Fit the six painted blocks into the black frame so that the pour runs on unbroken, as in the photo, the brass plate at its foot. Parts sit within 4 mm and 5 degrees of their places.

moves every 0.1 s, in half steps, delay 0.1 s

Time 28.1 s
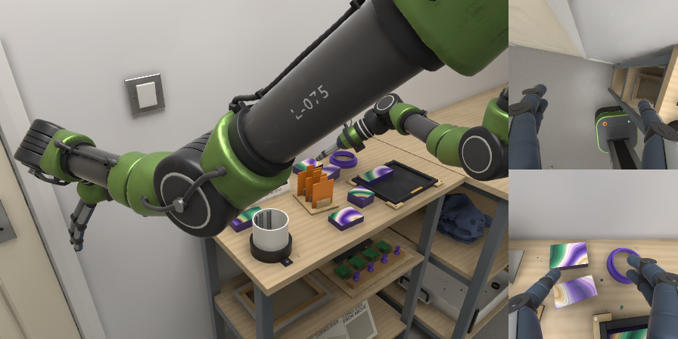C530 R552635515469571563581485556095t500443645i512556646m488555646e608581404 L420620406490599513577499564126t500575645i512426647m488426647e485555342

R417518529443488486500
R442526518450492486500
R467522508468496492500
R486510501484498495500
hold
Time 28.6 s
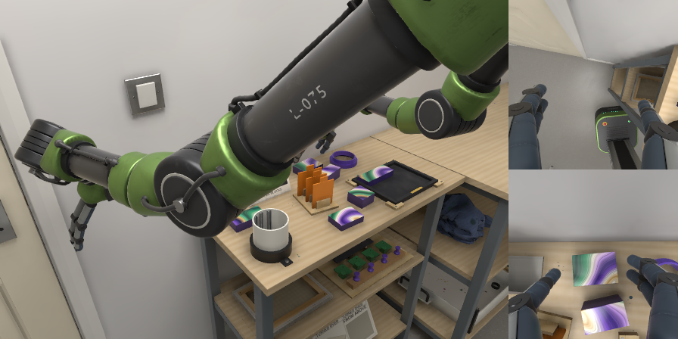C530 R537640519472590533577500564095t500443645i512556646m488556646e597573431 L420620406490599513577499564126t500575645i512426647m488426647e485556342

hold
R501498498
hold
hold
hold
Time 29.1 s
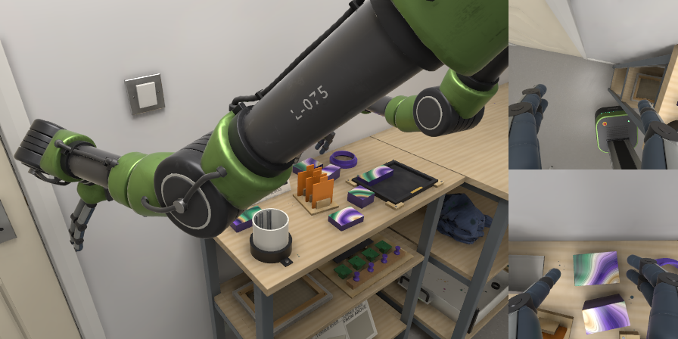C530 R537641519473591532577500564095t500443645i512556646m488556646e596572433 L420620406490599513577499564126t500575645i512426647m488426647e485556342

hold
R503498499
hold
hold
hold
R503514499
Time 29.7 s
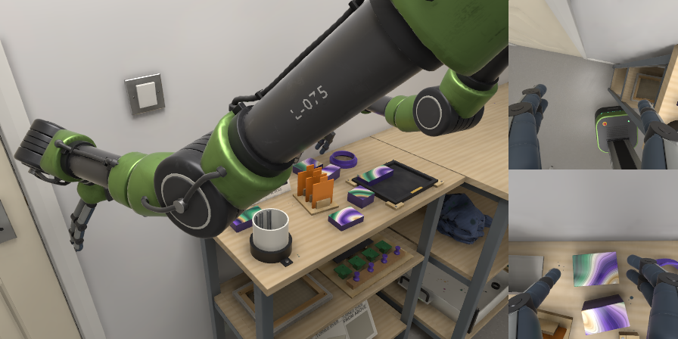C530 R537641519473591532577500564095t500443645i512556646m488556646e596572433 L420620406490599513577499564126t500575645i512426647m488426647e485556342

R504532500
R504544500
R504542500
R503534499
R501524498
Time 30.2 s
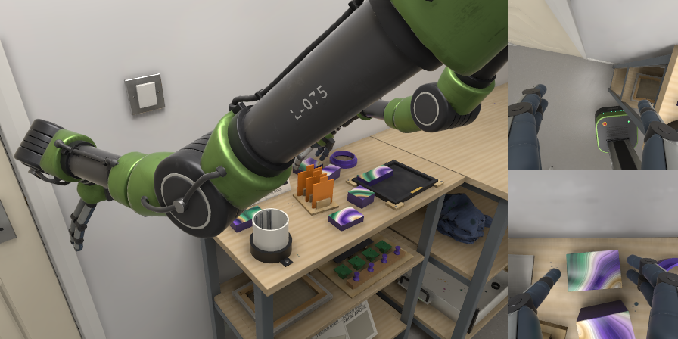C530 R537648520473591532577500564095t500443645i512556646m488556646e595570435 L420620406490599513577499564126t500575645i512426647m488426647e485556342

hold
hold
hold
Rt500505500i500495500m500495500
Rt500511500i500488500m500488500
Rt500510501i500492501m500492501
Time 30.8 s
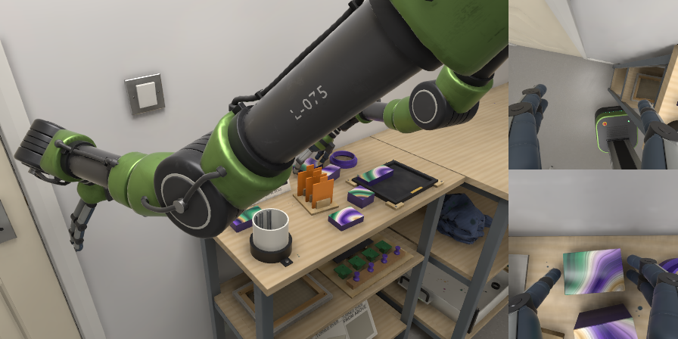C530 R537650520473591532577500564094t500444645i512555646m488555646e595570437 L420620406490599513577499564126t500575645i512426647m488426647e485556342

Rt500503500i500497500m500497500
Rt500506500i500495500m500495500
Rt500521498i500483499m500483499
Rt500535493i500473497m500473497
Rt500539491i500470496m500469496
Rt500536492
Rt500532494i500473497m500472497
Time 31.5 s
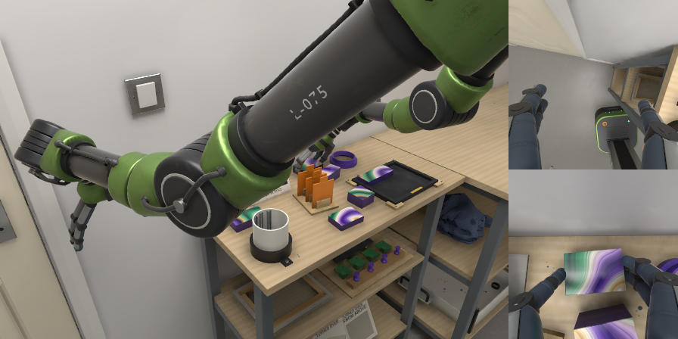C530 R537650520473591533577500564077t500453645i512548646m488548646e595570437 L420620406490599513577499564126t500575645i512426647m488426647e485556342

Rt500528496i500475498m500476498
Rt500525497i500477498m500477498
Rt500524497i500479498m500478498
Rt500523497m500479498
R501494498i500480498
R504464498502502501500t500522498
R509432496505506503500
R530406493516520512500
R557402488529536522500
R586412482539552536500
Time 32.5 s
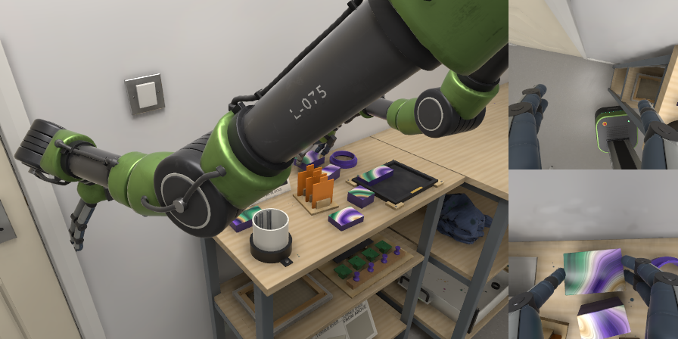C530 R539642520472589537579499561078t500453645i512548646m488548646e598573430 L420620406490599513577499564126t500575645i512426647m488426647e485556342

R609424480540562546500t500524497
R629440478530570551500
R644454480516576554500
R654472482500582554500
R659484483489584552500
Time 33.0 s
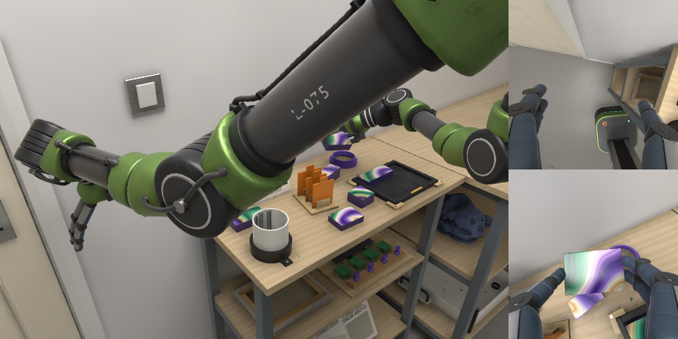C530 R562625517472568567596518522078t500453645i512548646m488548646e610582398 L420620405490599513577499564126t500575645i512426647m488426647e485556342

R650498485479582541500
R636508485471578529500
R610514490465568511500
R587518492461560499500
R568520497460552489500
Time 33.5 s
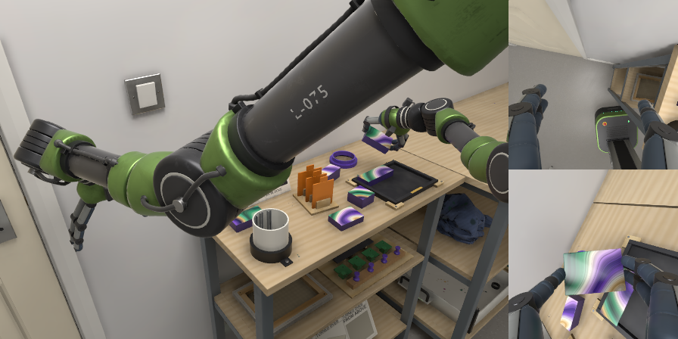C530 R592625514493574566583541463078t500453645i512548646m488548646e611581384 L420620406490599513577499564126t500575645i512426647m488426647e485555342

R559526499460548485500
R552534499460546478500
R549544500460544473500
R538558500466536475500
R526566500477526481500
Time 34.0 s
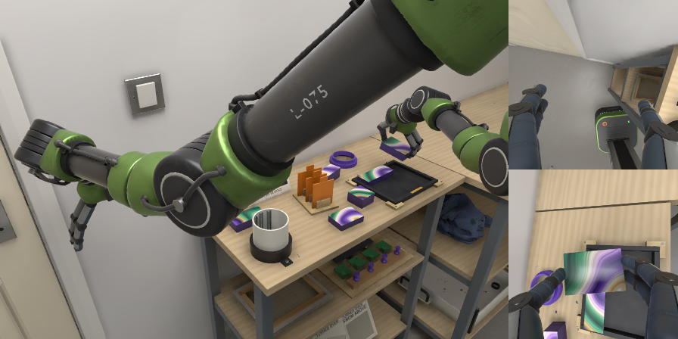C530 R606633513523590538566515427078t500453645i512548646m488548646e611582392 L420620406490599513577499564126t500575645i512426647m488426647e485556342

R515552498486516489500
R507526497
hold
hold
hold
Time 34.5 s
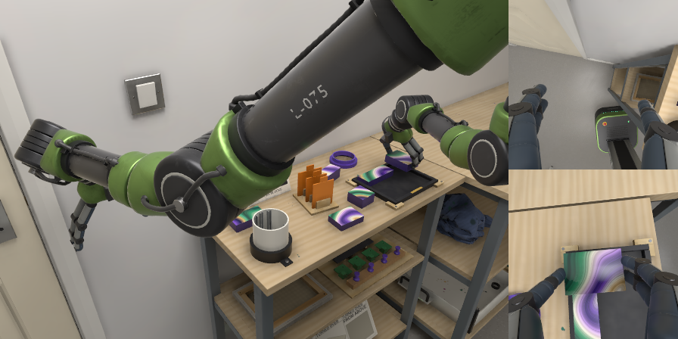C530 R610642513535591524557500418078t500453645i512548646m488548646e610582399 L420620406490599513577499564126t500575645i512426647m488426647e485556342

hold
R501500498
hold
hold
R501498498
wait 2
R501502498
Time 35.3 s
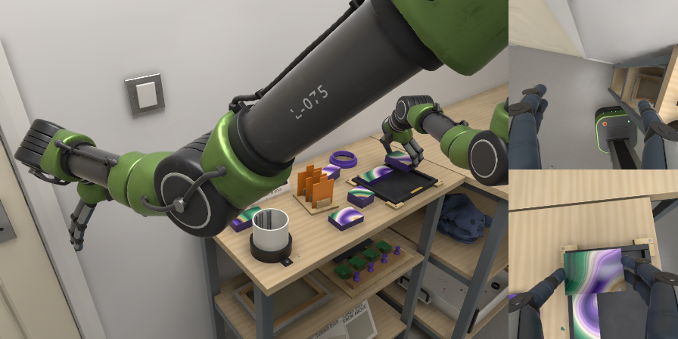C530 R610642513535591524557500418078t500453645i512548646m488548646e610582399 L420620406490599513577499564126t500575645i512426647m488426647e485556342

R503508499501500498500
R503512499
R501512498
R500512496
R499512494
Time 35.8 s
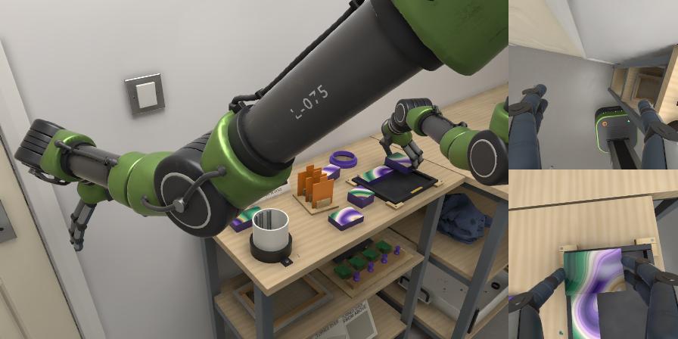C530 R610644513535590524557500418078t500453645i512548646m488548646e610582399 L420620406490599513577499564126t500575645i512426647m488426647e485556342

R498512496
R498510496
R499510497
R499512497
R500512500
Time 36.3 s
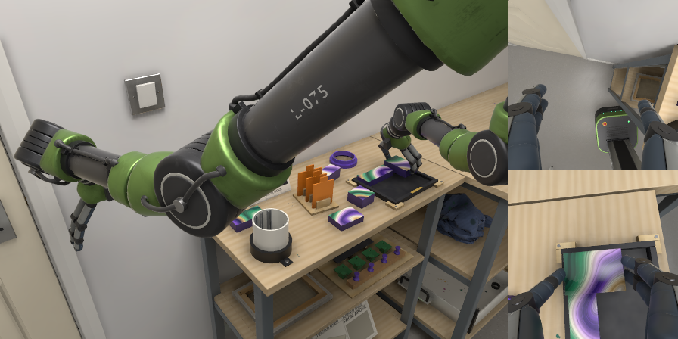C530 R609647512535590524557500418078t500453645i512548646m488548646e610582399 L420620406490599513577499564126t500575645i512426647m488426647e485556342

R501510503
R502508501
R501506498
R501502498
hold
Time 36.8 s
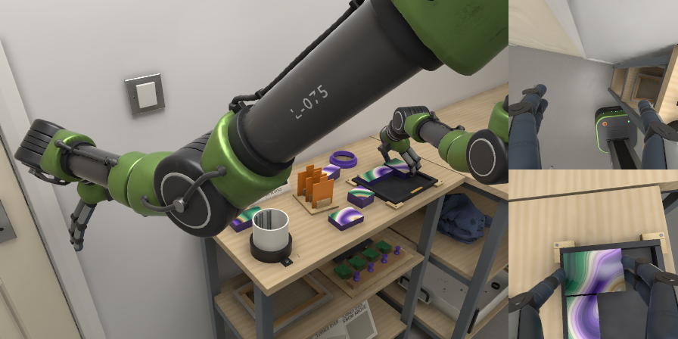C530 R609649513535590524557500418078t500453645i512548646m488548646e610582400 L420620406490599513577499564126t500575645i512426647m488426647e485556342

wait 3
R501500498
hold
hold
Rt500513500i500489500m500489500
Rt500501500i500499500m500499500
Rt500499500i500501500m500501500
Rt500498500i500503500m500503500
Rt500497500i500504500m500504500
R501500498t500494500i500506500m500506500
Ri500503500m500503500
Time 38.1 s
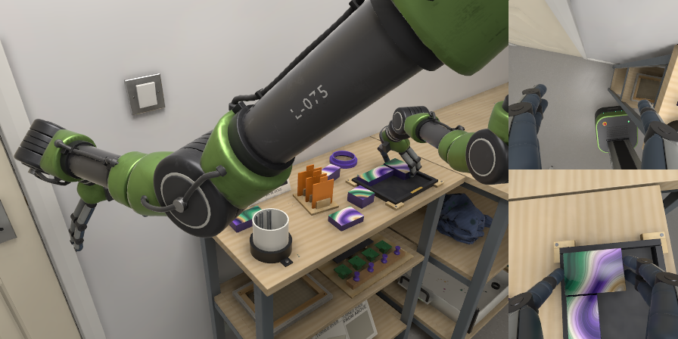C530 R609650513535590524557500418084t500450645i512551646m488551646e610582400 L420620406490599513577499564126t500575645i512426647m488426647e485556342

Rt500497500
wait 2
R501486498502498501500
R499458497
R496444488503492507500
R483452473503480518500
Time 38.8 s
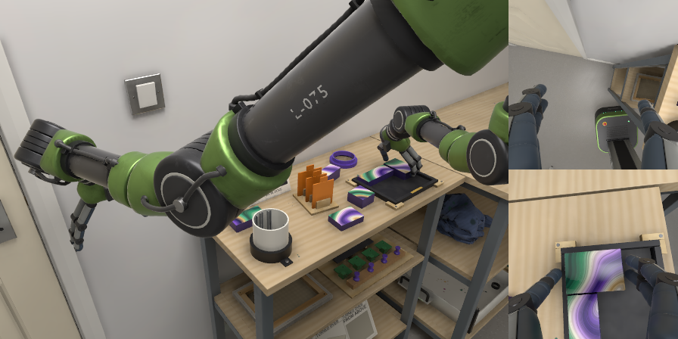C530 R609647513535590525558500418091t500445645i512554646m488554646e610582399 L420620406490599513577499564126t500575645i512426647m488426647e485556342

R472472454507466528500
R459484440509456531500
R446488427511446528500
R432490416512434522500
R418492405510424513500
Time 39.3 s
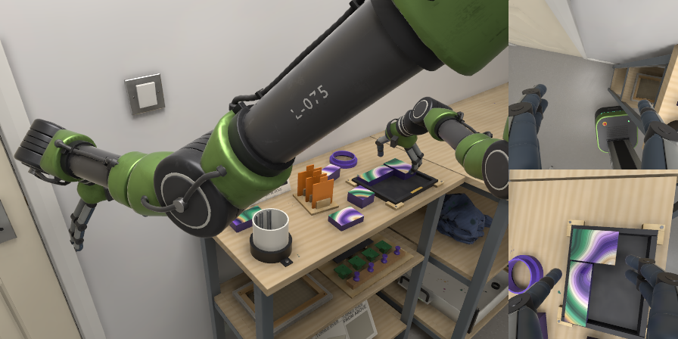C530 R602641503512593535575515435091t500445645i512554646m488554646e611582386 L420620406490599513577499564126t500575645i512426647m488426647e485556342

R407492396505418503500
R400494392500416493500
R398498390496414488500
R400500392494416487500
R402502393491420485500
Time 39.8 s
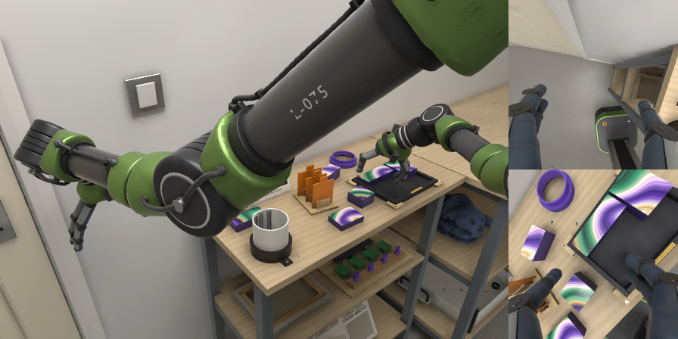C530 R581639482488592538598518489091t500445645i512554646m488554646e613580373 L420620406490599513577499564126t500575645i512426647m488426647e485555342

R407502396488428481500
R414504400486436477500
R422506410484446476500
R432510423484456476500
R450512444485468482500
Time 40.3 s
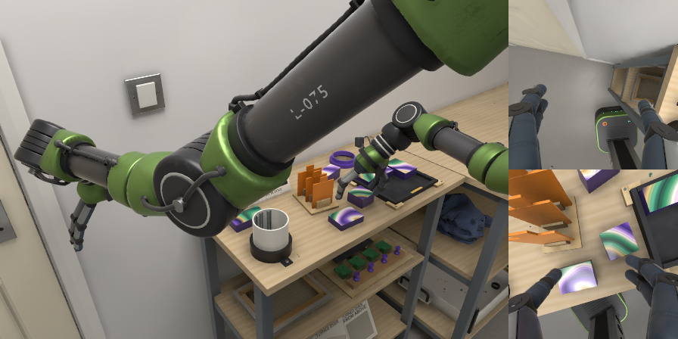C530 R561640459485596523592505539091t500445645i512554646m488554646e619579374 L420620406490599513577499564126t500575645i512426647m488426647e485555342

R473510467
hold
R500500496498498499500
hold
hold
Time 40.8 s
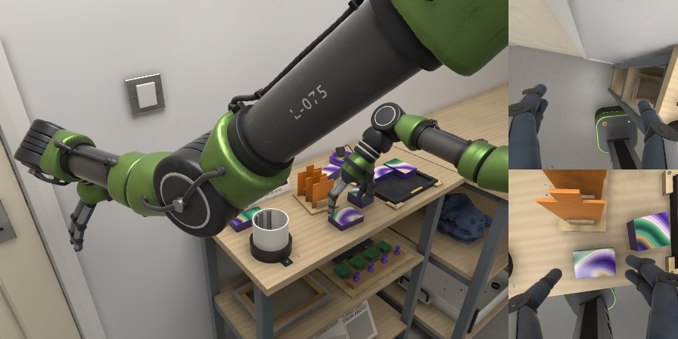C530 R554642452491598515586500551091t500445645i512554646m488554646e620580379 L420620406490599513577499564126t500575645i512426647m488426647e485556342

hold
hold
R501518498
R503536499
R503546499
R503544499
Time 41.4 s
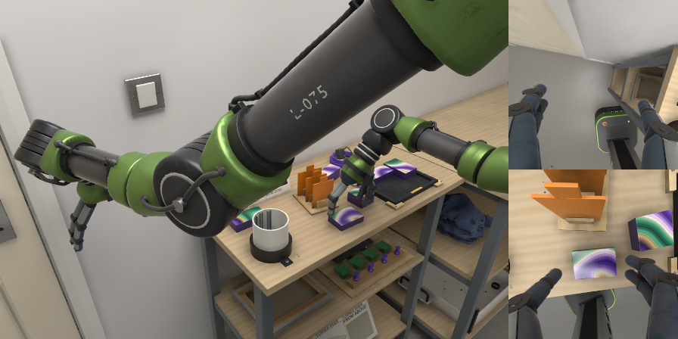C530 R554644452491598515586500551091t500445645i512554646m488554646e620580379 L420620406490599513577499564126t500575645i512426647m488426647e485556342

R503536499
R503526499
hold
R501504498500498500500
R501500498
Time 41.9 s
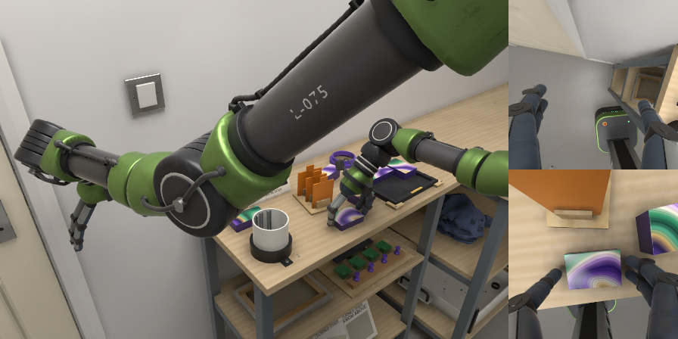C530 R555651452491598515586500551091t500445645i512554646m488554646e619580380 L420620406490599513577499564126t500575645i512426647m488426647e485556342

Rt500506500i500495500m500495500
Rt500512500i500488500m500488500
Rt500511501i500492501m500493501
Rt500503500i500497500m500498500
Rt500506500i500495500m500495500
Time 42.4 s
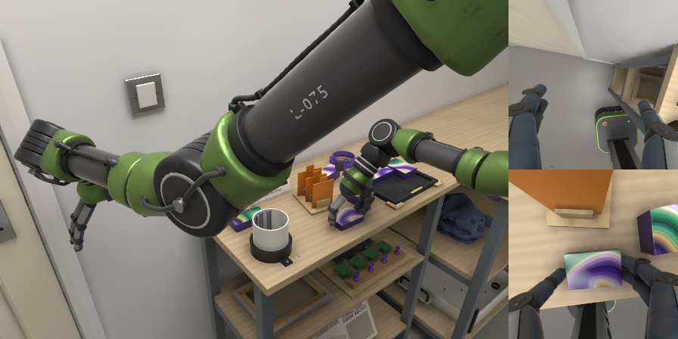C530 R555652452491598515585500552076t500453645i512547647m488547647e619581380 L420620406490599513577499564126t500575645i512426647m488426647e485556342

Rt500521498i500483499m500483499
Rt500534492i500473496m500473496
Rt500538490i500470495m500470495
Ri500470495m500470495
Rt500532493i500471496m500472496
Rt500530493i500473496m500474496
Rt500528495i500475497m500475497
Rt500527495i500476497m500476497
Rt500526495i500477497m500477497
R502494501m500478497
R503468502502496501500t500525496
R509440505505490503500i500478498
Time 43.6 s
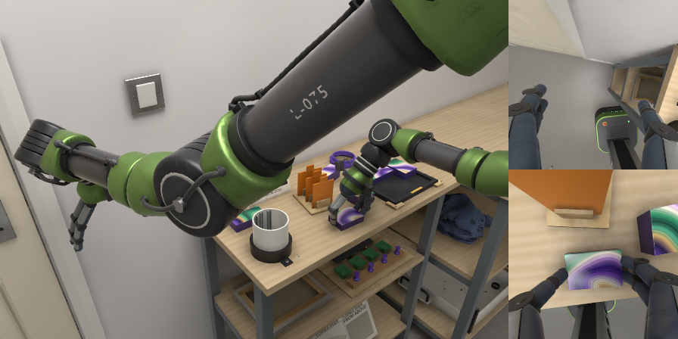C530 R555652452491598515585500552072t500456645i512546647m488546647e619581380 L420620406490599513577499564126t500575645i512426647m488426647e485556342

R523430512517470506500
R539438521528450508500
R550454529539434505500
R555464536545428499500
R557472537548426490500
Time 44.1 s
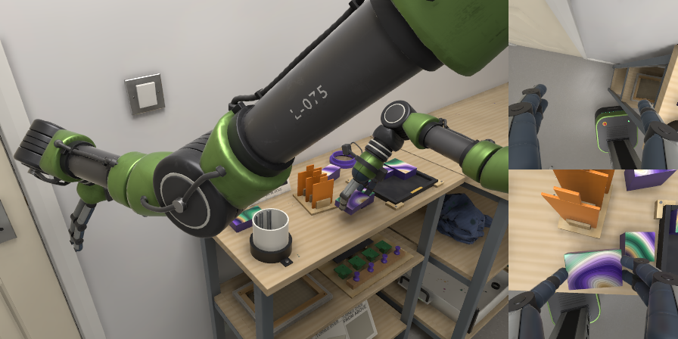C530 R560639456481595525570495572072t500456645i512546647m488546647e619580376 L420620406490599513577499564126t500575645i512426647m488426647e485556342

R559476538549426481500
R559480538548428471500
R559482538546430463500
R559486538542432455500
R559486541539432449500
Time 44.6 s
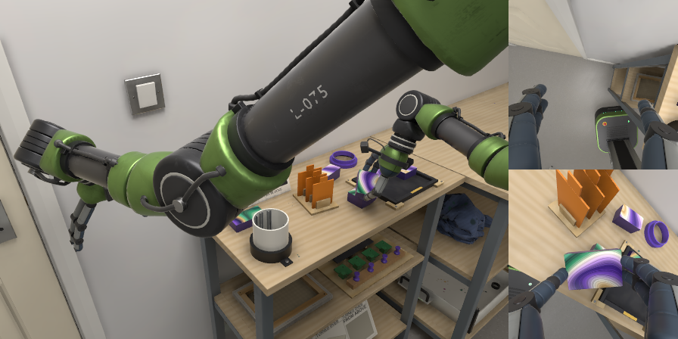C530 R572634464474585545520459589072t500456645i512546647m488546647e618579373 L420620406490599513577499564126t500575645i512426647m488426647e485555342

R559488541533432443500
R561488542528432440500
R561490542524432437500
R559492541520432437500
R559494541518432436500
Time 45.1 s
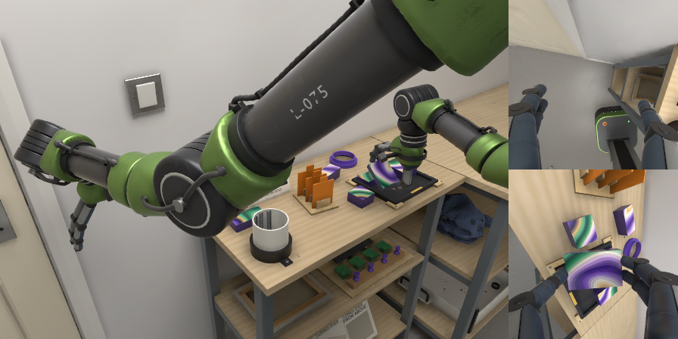C530 R585632474481582554456444570072t500456645i512546647m488546647e618580375 L420620406490599513577499564126t500575645i512426647m488426647e485555342

R559496541515432437500
R561498542511432436500
R558500543501432437500
R558500543488430439500
R555502543477430441500
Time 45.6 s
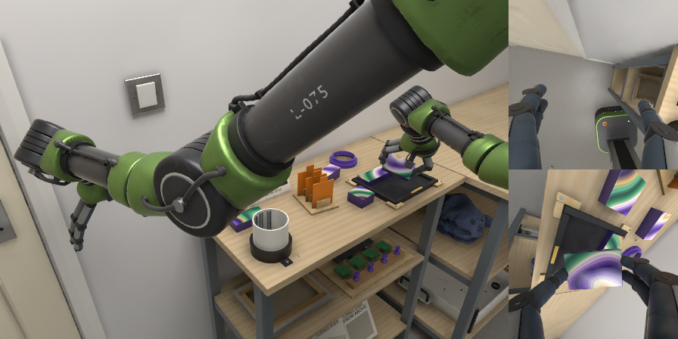C530 R598632482491584554409471530072t500456645i512546647m488546647e617580377 L420620406490599513577499564126t500575645i512426647m488426647e485556342

R555506541466432449500
R552508541457434455500
R549510539449436464500
R545512537445438471500
R541516532443444479500
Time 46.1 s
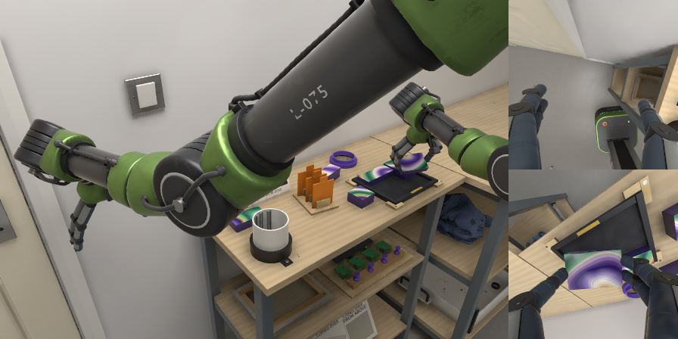C530 R610633491502596528402508481072t500456645i512546647m488546647e612582388 L420620406490599513577499564126t500575645i512426647m488426647e485555342

R537522528443450486500
R530534523450460490500
R523542516461470495500
R512534507478484498500
R506518501
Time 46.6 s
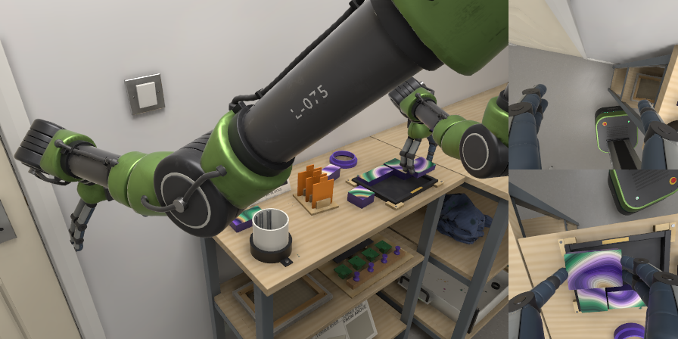C530 R617640496509599490416502445072t500456645i512546647m488546647e609581406 L420620406490599513577499564126t500575645i512426647m488426647e485556342

R501504498497498501500
hold
hold
R501498498
hold
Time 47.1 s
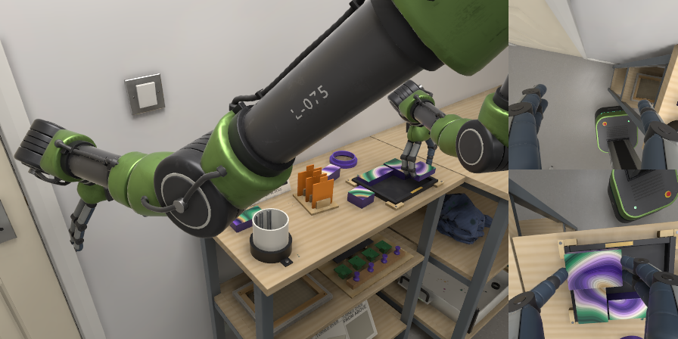C530 R618642496510598485418500443072t500456645i512546647m488546647e609581409 L420620406490599513577499564126t500575645i512426647m488426647e485556342

hold
R501500498
R501506498
R501510498
R501512498
R501512498
R500512500
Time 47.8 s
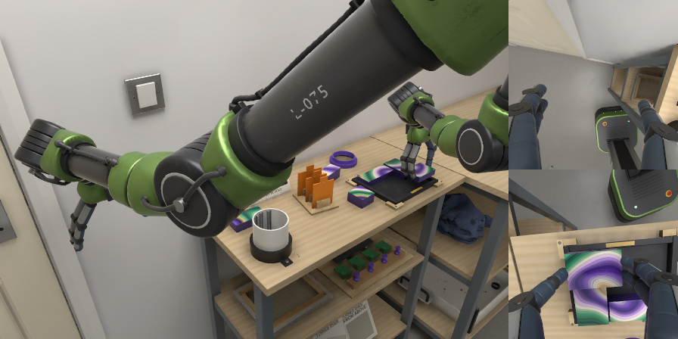C530 R618644497510598485418500443072t500456645i512546647m488546647e609580409 L420620406490599513577499564126t500575645i512426647m488426647e485556342

R499510502
R499510502
R499512502
R500512500
R500510500
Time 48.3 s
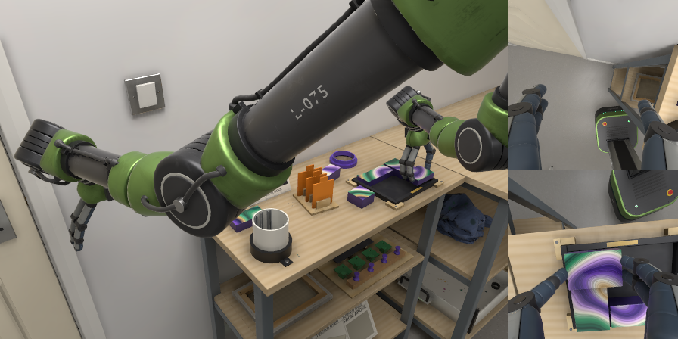C530 R618647497510598485418500443072t500456645i512546647m488546647e609580410 L420620406490599513577499564126t500575645i512426647m488426647e485556342

R501510498
R503510499
R504508498
hold
hold
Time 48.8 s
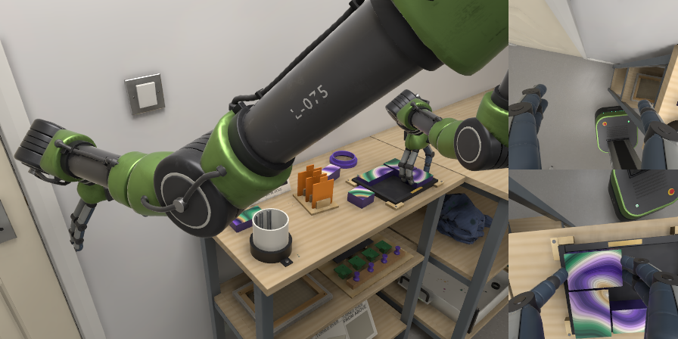C530 R618649497510598485418500443072t500456645i512546647m488546647e609580410 L420620406490599513577499564126t500575645i512426647m488426647e485556342

R501500498
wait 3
Rt500515499i500487499m500487499
Rt500502500i500498500m500498500
Rt500499500i500501500m500501500
Rt500498500i500503500m500502500
Rt500497500i500503500m500503500
Rt500493500i500505500m500505500
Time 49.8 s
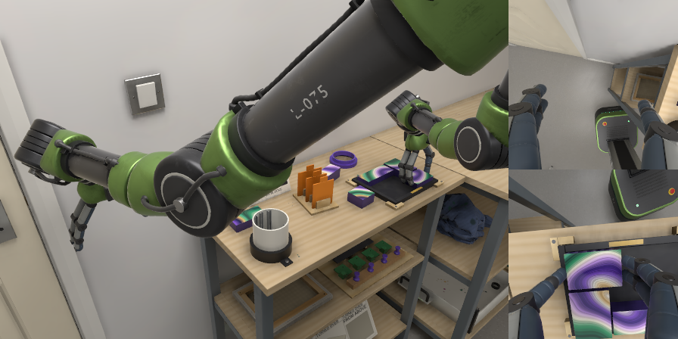C530 R618650497510598485418500443077t500454645i512548647m488548647e609580410 L420620406490599513577499564126t500575645i512426647m488426647e485556342

Ri500504500m500505500
Rt500496500i500501500m500502500
hold
Rm500499500
R501488498
R499458497
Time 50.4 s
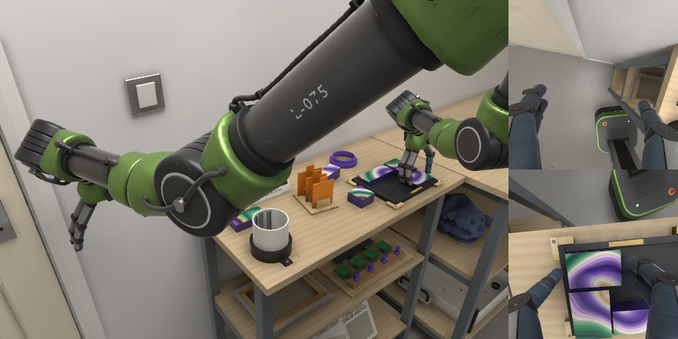C530 R618650497510598485418500443087t500447645i512551647m488552647e609580410 L420620406490599513577499564126t500575645i512426647m488426647e485556342

R490428494510496499500t500508501i500493500m500494500
R467412485530486497500t500513501i500488500m500488500
R440412472551476496500t500513500i500488500m500488500
R413422463568468497500t500502500i500499500m500499500
R393432456574460498500t500512498i500490499m500491499
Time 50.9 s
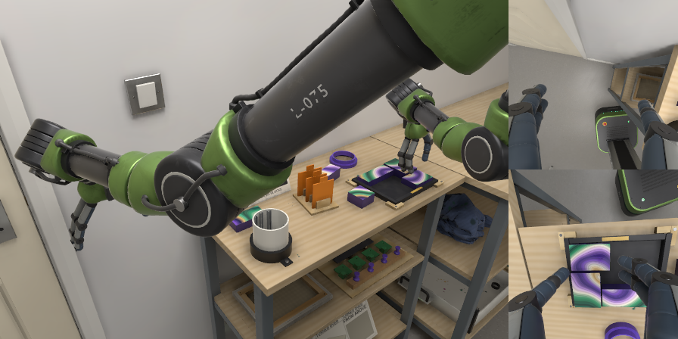C530 R613637496512599500422509438067t500458646i512542647m488542647e610582400 L420620406490599513577499564126t500575645i512426647m488426647e485556342

R377442452575452499500t500504500i500496500m500495500
R368448452569446502500t500513498i500490499m500490499
R361454452560442506500t500498500i500499500m500499500
R358460452547438508500
R356466451534436509500t500495501
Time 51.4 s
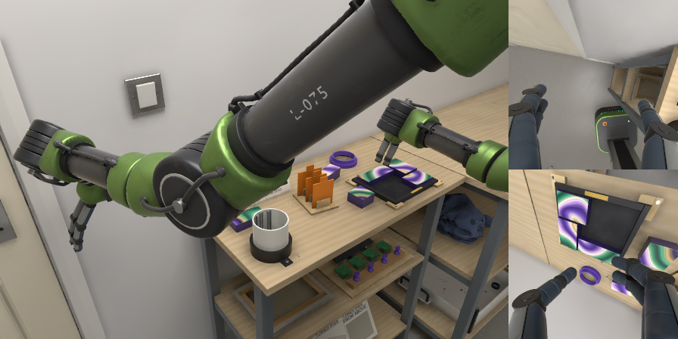C530 R587623488503585553445545430049t500468644i512534646m488534646e624579374 L420620405490599513577499564126t500575645i512426647m488426647e485555342

R355470449521434508500
R355472449511434505500
R357476447504436500500
R355480446504438500500
R355486446506438499500
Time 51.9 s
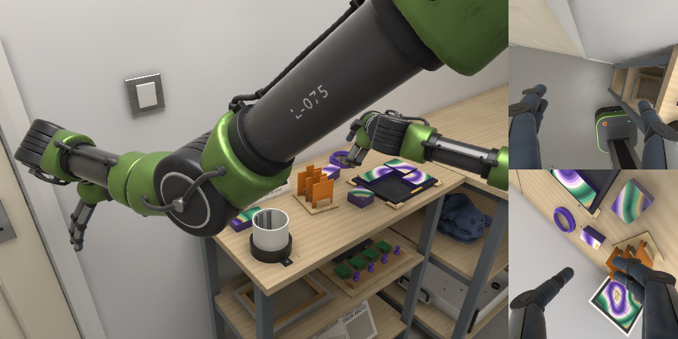C530 R555616478473575560479556420055t500463645i512535646m488536646e633577375 L420620406490599513577499564126t500575645i512426647m488426647e485555342

R354490443508440498500
R354492443509444496500
R354496440510448492500
R354500440505450484500
R354508440498456473500
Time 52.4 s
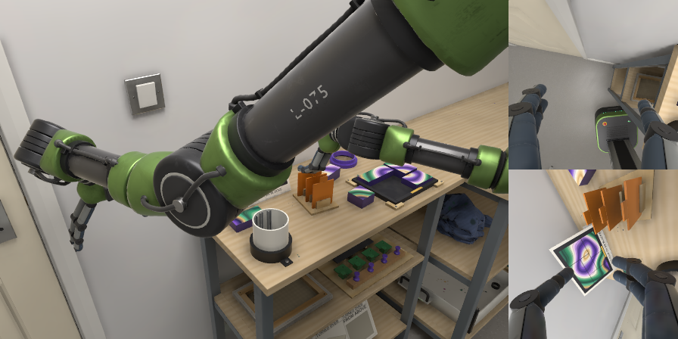C530 R523614466452574548515561422055t500463645i512535646m488536646e629580384 L420620406490599513577499564126t500575645i512426647m488426647e485555342

R356520444489464460500
R359534446479474442500
R372550452473486429500
R396562459471500421500
R426568468474510420500
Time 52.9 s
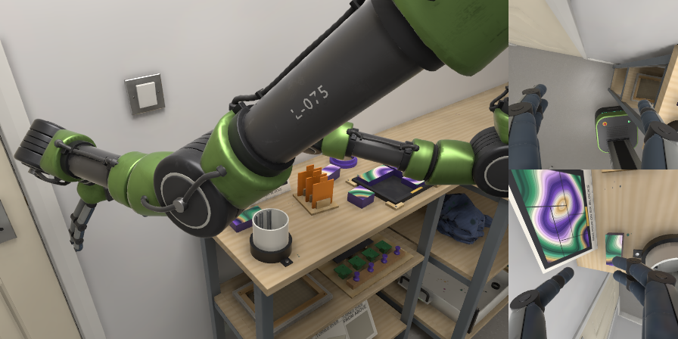C530 R493620454470590531551543425055t500463645i512535646m488536646e601581397 L420620406490599513577499564126t500575645i512426647m488426647e485556342

R452568480480514429500
R471566487487514441500
R485566493493512458500
R495556497497508475500
R501536498498504487500
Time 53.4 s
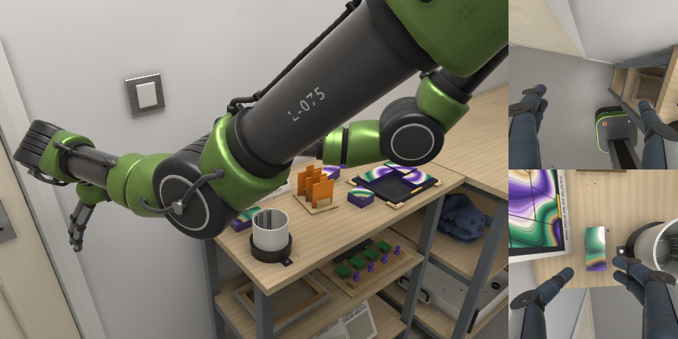C530 R482634449517597518556506417055t500463645i512535646m488536646e564569404 L419620405490599513577499564126t500575645i512426647m488426647e485556342

hold
hold
R504500500
hold
hold
hold
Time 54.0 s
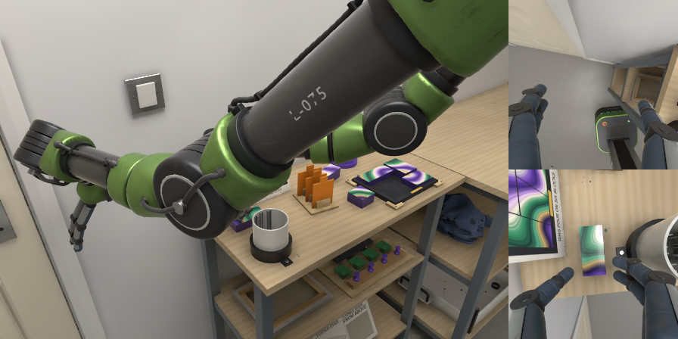C530 R482641449526595517554500416055t500463645i512535646m488536646e559565405 L420620405490599513577499564126t500575645i512426647m488426647e485556342

hold
hold
R504496500
hold
hold
R504498500
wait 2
R505516503
R509534505
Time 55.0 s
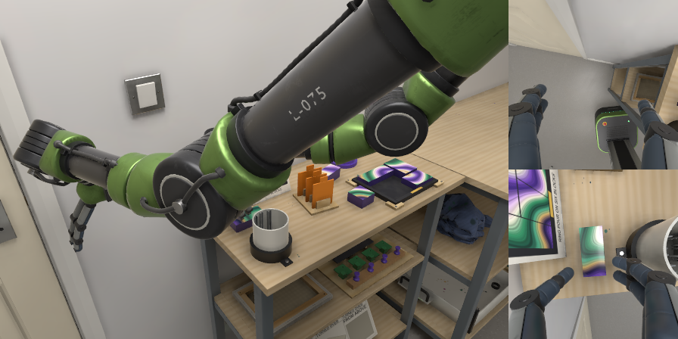C530 R482640449526595517554500416055t500463645i512535646m488536646e559566405 L420620406490599513577499564126t500575645i512426647m488426647e485556342

R510544504
R506542501
R503534499
R503524499
R503514499
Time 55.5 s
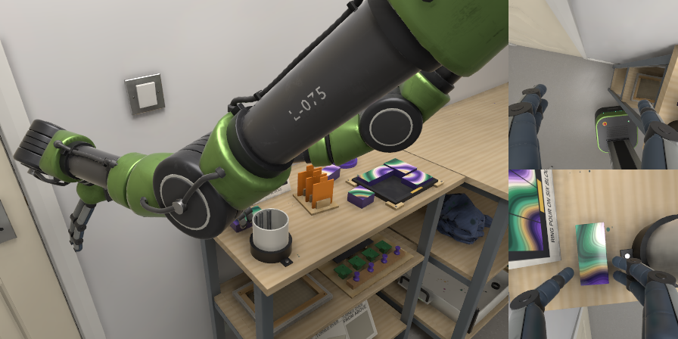C530 R483648450526595517554500416055t500463645i512535646m488536646e557564406 L420620406490599513577499564126t500575645i512426647m488426647e485556342

hold
hold
Rt500504500i500496500m500496500
Rt500512500i500489500m500488500
hold
